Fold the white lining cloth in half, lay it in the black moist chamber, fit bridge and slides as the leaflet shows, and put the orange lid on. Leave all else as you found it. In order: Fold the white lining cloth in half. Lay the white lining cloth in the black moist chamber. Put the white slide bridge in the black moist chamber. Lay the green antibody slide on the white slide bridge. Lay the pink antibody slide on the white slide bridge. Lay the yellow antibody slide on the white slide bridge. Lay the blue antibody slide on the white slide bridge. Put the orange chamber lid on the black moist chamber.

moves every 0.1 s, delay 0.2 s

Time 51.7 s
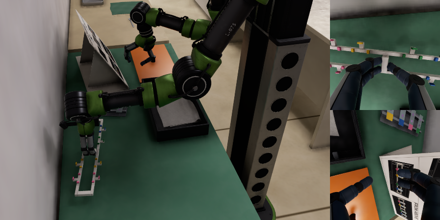C536 R465684589456589490413455482047t500468631i512532632m488532633e557633566 L435700463501600494494506600008t500512645i512487647m488487647e520625459

hold
hold
hold
Rt500502499i500498499m500498499 L502487502
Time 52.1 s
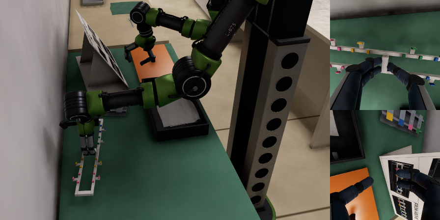C536 R465684589456589490413455482046t500468630i512531631m488531631e557633566 L435700463501600494494506600008t500512645i512487647m488487647e520625459

Ri500499499m500499499 L506475505500499500500
Ri500497500m500498500 L518467518
Rt500502500i500499500m500499500 L533468533500498500500
Rt500505498i500496499m500496499 L547478547500497500500
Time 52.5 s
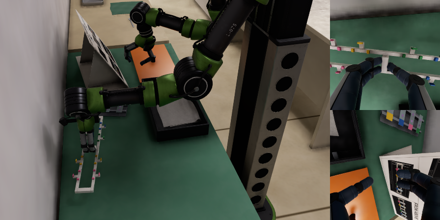C536 R465684589456589490413455482045t500469629i512531630m488531630e557633566 L436695464501600494493506600008t500512645i512487647m488487647e521626460

Rt500505500i500495500m500495500 L555488556500497500500
Rt500504500m500495500 L559495560500497500500
Rt500504501i500496500m500496500 L560498561500497500500
Rt500502500i500499500m500499500 L560499561500497500500
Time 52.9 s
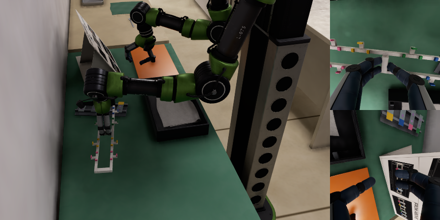C536 R465684589456589490413455482036t500473629i512526630m488527630e557633566 L450688479500600494491506599008t500512645i512486647m488487647e536632464

Rt500505498i500496499m500496499 L561500561500497500500
Rt500501500i500499500m500499500 L561500561500497500500
Rt500504498i500496499m500496499 L561500561500496500500t500485493i500513494
Rt500499502i500500501m500500501 L561499561
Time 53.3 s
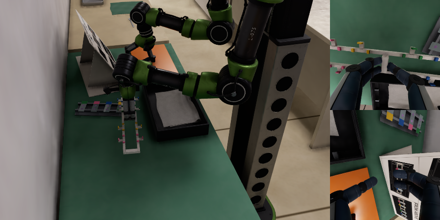C536 R465684589456589490413455482028t500478628i512523630m488523630e557633566 L470688499500600493487507599008t500512645i512486647m488487647e554635467

L560499561501497500500
L559499560501497499500
Rt500499500 L556500557501497499500
L551500552501497500500
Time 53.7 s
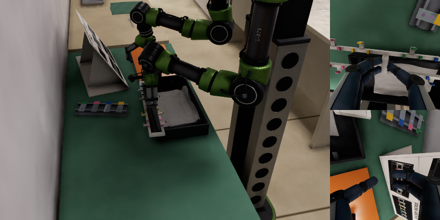C536 R465684589456589490413455482028t500477630i512522631m488522631e557633566 L489688520500600492483508598008t500512645i512487646m488487647e565636464

L543502544
L531506531501498500500
L519510519
L510510510
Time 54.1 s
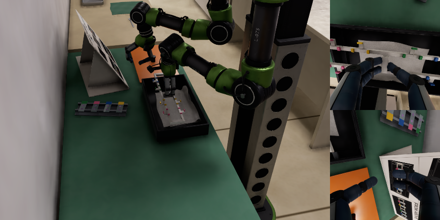C536 R465684589456589490413455482029t500477629i512522631m488522631e557633566 L504688535501600492481508598008t500512645i512487646m488487647e567636461

L505508504
L502504502
hold
hold
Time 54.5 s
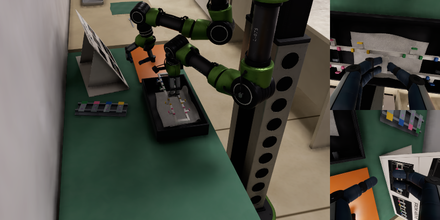C536 R465684589456589490413455482029t500477629i512522631m488522631e557633566 L508692540501600493480507598008t500512645i512487646m488487647e567636461

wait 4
L501500499
hold
hold
L501507499
L501515500500499499500
L501522500
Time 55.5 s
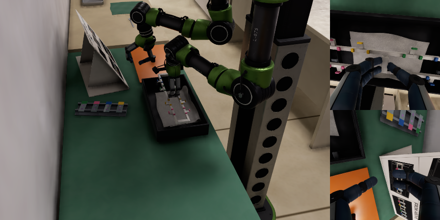C536 R465684589456589490413455482029t500477629i512522631m488522631e557633566 L508692540501600493480507598008t500512645i512487646m488487647e567636461

L501523500
L501520500
L501516499
L501510500
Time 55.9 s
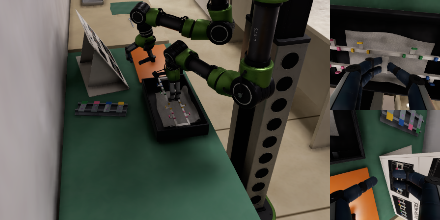C536 R465684589456589490413455482029t500477629i512522631m488522631e557633566 L509698540502600493479508597008t500512645i512487646m488487647e566636461

hold
hold
hold
L501496499
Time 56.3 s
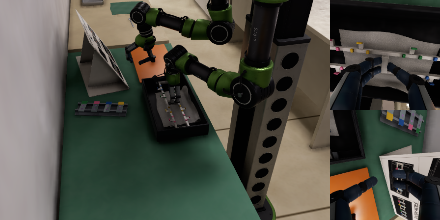C536 R465684589456589490413455482029t500477629i512522631m488522631e557633566 L509702540502600493479507597008t500512645i512487646m488487647e566636461

L501489499
L500482499
L500477500
L501479500
